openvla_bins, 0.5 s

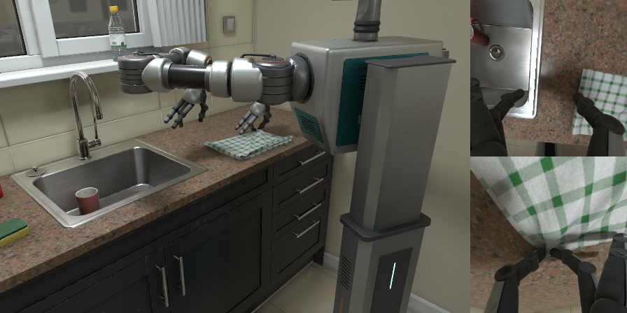R 104 -132 1744, -10 81 58, -89 18 -42, 5, tips 0 -13 143, 23 99 132, 0 9 145, -23 99 133. L -170 -138 1423, -19 83 52, 69 -26 67, 79, tips 0 49 145, 23 -103 129, 0 -48 147, -23 -102 129. Base. Camera 750, -2 -92 -39

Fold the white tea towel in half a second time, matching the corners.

132 101 118 127 118 125 64 128 118 128 128 131 125 128 138 128 128 130 126 128 128 128 128 128 128 162 128 128 128 128 128 128 128 128 128 128 128 128 128 128 128
